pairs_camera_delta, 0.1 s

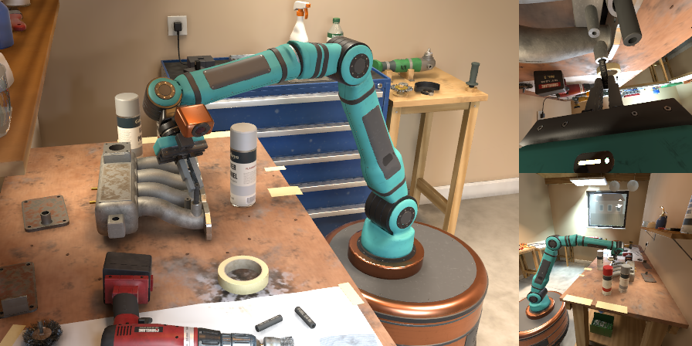R -146 26 1342, 37 89 -25, 84 -21 49, 11. Base. Camera 1614, 2 -90 -44

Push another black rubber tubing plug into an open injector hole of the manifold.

position x=-2 y=+1 z=+6 rotation rx=-3.7 ry=+1.0 rz=-2.3 grip=-10 | base forward=+0 left=+0 turn_left=+0.0
